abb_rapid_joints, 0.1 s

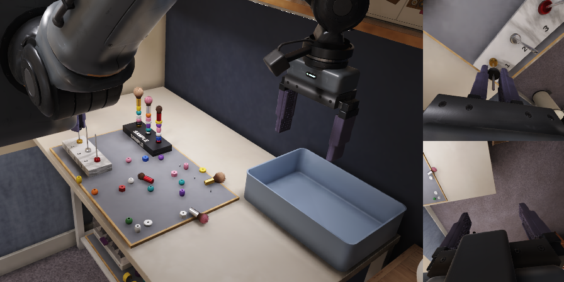R joints 2 132 6 126 -68 38 135, 344 -408 485, 0 0 -100, 0 -100 0, 94. L joints 86 81 -126 104 -52 -9 -130, 321 493 101, 0 0 -100, -86 -50 0, 23. Torso joints 687. Base. Camera -151 -746 792, 57 66 -49, 78 -62 7
T_ROB_R: MoveAbsJ [2.4,131.9,6.0,125.8,-68.3,37.6,134.7], vmax, fine, tool0;
T_ROB_R: g_MoveTo 94.0;
T_ROB_L: MoveAbsJ [86.0,80.9,-125.6,103.8,-51.5,-9.4,-129.9], vmax, fine, tool0;
T_ROB_L: g_MoveTo 22.9;
Set_torso [687.3];
Set_base [0.0,0.0,0.0];

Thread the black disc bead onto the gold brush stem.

T_ROB_R: MoveAbsJ [2.4,131.8,6.0,125.9,-68.2,37.6,134.7], vmax, fine, tool0;
T_ROB_L: MoveAbsJ [78.6,77.9,-122.9,100.0,-46.7,-9.4,-130.6], vmax, fine, tool0;
T_ROB_L: g_MoveTo 19.6;
Set_base [0.0,0.2,0.0];
